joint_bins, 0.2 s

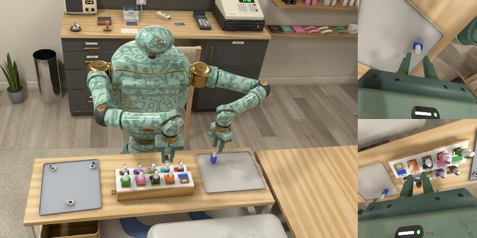R joints 96 0 -72 70 131 -133 -62, 521 52 205, 0 0 -100, 0 -100 0, 22. L joints 83 77 -80 135 119 -109 27, 353 328 100, 0 0 -100, -92 -40 0, 32. Torso joints 320. Base. Camera 1553 -163 1268, -76 18 -62, 15 98 9

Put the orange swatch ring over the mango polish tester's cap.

117 117 129 114 109 135 115 0 128 128 128 128 128 128 128 74 128 128 128 128
